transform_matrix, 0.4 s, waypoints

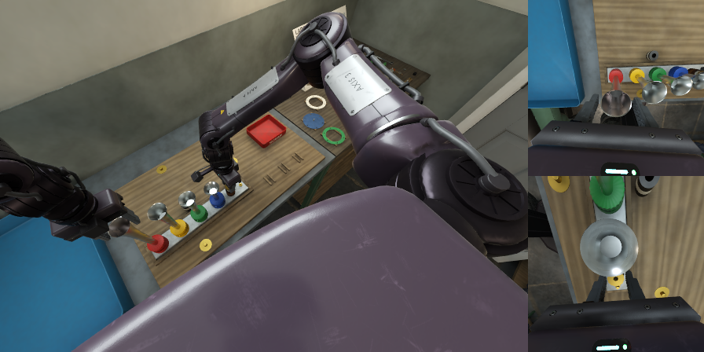R 461 -113 101, 0 3 -100, 99 14 0, 34. L 418 184 263, 0 0 -100, 1 -100 0, 62. Camera 113 -36 750, 41 -28 -87, -55 -83 0
right matrix: -0.135 0.991 -0.002 0.461 0.990 0.135 0.031 -0.113 0.031 0.002 -1.000 0.101; gripper: 0.034
left matrix: 1.000 0.014 -0.005 0.418 0.014 -1.000 0.000 0.184 -0.005 0.000 -1.000 0.263; gripper: 0.062

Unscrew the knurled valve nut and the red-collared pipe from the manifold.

right matrix: 0.678 0.735 -0.005 0.461 0.735 -0.677 0.035 -0.112 0.022 -0.027 -0.999 0.099
left matrix: 0.762 -0.647 -0.006 0.418 -0.647 -0.762 0.002 0.184 -0.006 0.002 -1.000 0.264
